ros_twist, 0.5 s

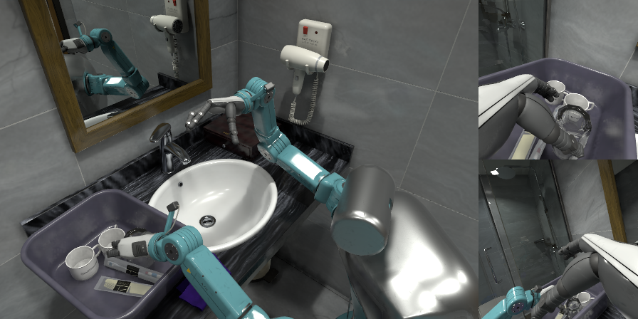R 586 -213 1201, 25 89 -39, 93 -11 35, 96, tips 16 -12 123, 21 106 124, 4 106 125. L 805 -102 947, 18 -71 -68, -97 -24 0, 94, tips 15 8 124, 21 -101 125, 4 -101 125. Camera 592 507 1651, -8 -80 -60, -100 10 0

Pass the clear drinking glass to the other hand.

right_twist: {linear: {x: 0.000, y: 0.000, z: 0.000}, angular: {x: 0.00, y: 0.00, z: 0.00}}
right_gripper: {position: 0.096}
right_thumb: {thumb_x: 0.000, thumb_y: 0.000, thumb_z: 0.000}
right_index: {index_x: 0.000, index_y: 0.000, index_z: 0.000}
right_middle: {middle_x: 0.000, middle_y: 0.000, middle_z: 0.000}
left_twist: {linear: {x: 0.011, y: -0.047, z: -0.061}, angular: {x: 0.00, y: 0.00, z: 0.00}}
left_gripper: {position: 0.072}
left_thumb: {thumb_x: 0.000, thumb_y: -0.018, thumb_z: 0.001}
left_index: {index_x: 0.000, index_y: 0.013, index_z: 0.002}
left_middle: {middle_x: 0.000, middle_y: 0.009, middle_z: 0.000}
